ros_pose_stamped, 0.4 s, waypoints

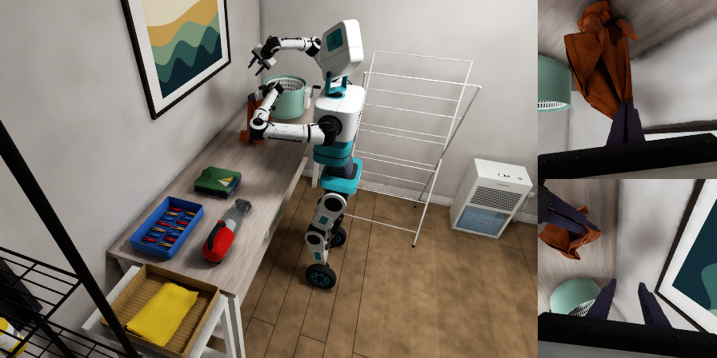R 566 -152 464, 60 -39 -69, 75 -2 66, 46. L 549 -72 326, 74 -45 -49, 53 85 1, 3. Base. Camera -153 1513 1111, 28 -73 -62, -94 -35 0
right_pose: {position: {x: 0.5656, y: -0.1516, z: 0.4637}, orientation: {x: 0.704, y: 0.593, z: 0.113, w: 0.374}}
right_gripper: {position: 0.0462}
left_pose: {position: {x: 0.5491, y: -0.0717, z: 0.3263}, orientation: {x: 0.240, y: 0.830, z: -0.133, w: 0.485}}
left_gripper: {position: 0.0027}
base: {forward: 0.0000, left: 0.0000, turn_left: 0.000}

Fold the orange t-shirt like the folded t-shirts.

right_pose: {position: {x: 0.5504, y: -0.1726, z: 0.4455}, orientation: {x: 0.723, y: 0.610, z: 0.156, w: 0.285}}
left_pose: {position: {x: 0.5290, y: -0.0212, z: 0.3527}, orientation: {x: 0.317, y: 0.816, z: -0.160, w: 0.456}}
left_gripper: {position: 0.0000}
base: {forward: -0.0002, left: 0.0000, turn_left: 0.000}
